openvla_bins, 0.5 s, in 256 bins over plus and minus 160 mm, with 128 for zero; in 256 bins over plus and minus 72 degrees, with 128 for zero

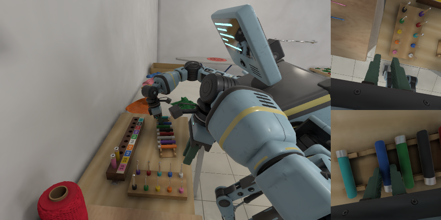R -20 76 1053, 30 83 46, 8 46 -88, 17. L 63 131 504, -30 85 44, 7 -44 89, 21. Base. Camera 567, 4 -89 -45

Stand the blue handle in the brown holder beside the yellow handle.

126 103 111 127 126 129 1 128 128 128 128 128 128 49 128 128 128
